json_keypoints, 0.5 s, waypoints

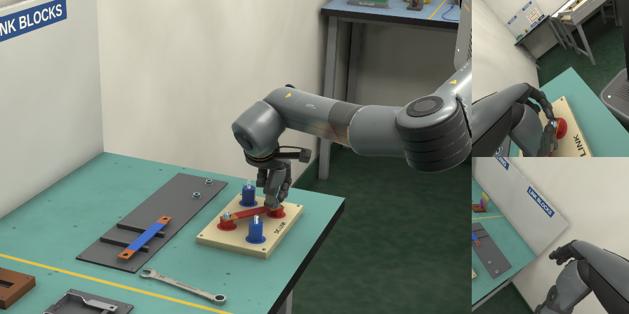R 494 -155 454, 0 0 -100, 100 0 0, 96, tips 17 -13 122, 29 106 124, 6 107 125, -18 107 121. L 480 118 39, 0 0 -100, 18 98 0, 0, tips 16 -34 108, 25 -57 109, 6 -44 67, -13 -42 59. Camera 445 1500 719, 8 -92 -39, -100 -9 2
{"right": {"points": [493.8, -155.2, 573.6, 435.9, -155.3, 453.5, 551.9, -155.3, 453.6], "thumb": [16.8, -12.7, 121.9], "index": [29.1, 105.9, 123.5], "middle": [5.6, 107.0, 124.6], "ring": [-18.0, 106.8, 121.1]}, "left": {"points": [479.7, 118.5, 158.8, 481.5, 127.9, 38.8, 477.8, 108.2, 38.8], "thumb": [16.4, -34.2, 107.5], "index": [24.9, -57.3, 108.9], "middle": [5.6, -44.3, 66.7], "ring": [-13.4, -41.8, 59.4]}}

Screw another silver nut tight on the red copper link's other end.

{"right": {"points": [494.7, -155.4, 573.2, 436.6, -155.3, 453.3, 552.6, -155.4, 453.2]}, "left": {"points": [480.0, 116.3, 154.7, 484.9, 124.7, 34.7, 473.9, 108.0, 34.7], "thumb": [20.8, -54.1, 96.6], "index": [23.4, -39.8, 97.4], "middle": [5.6, -44.4, 65.3], "ring": [-13.5, -42.2, 58.0]}}
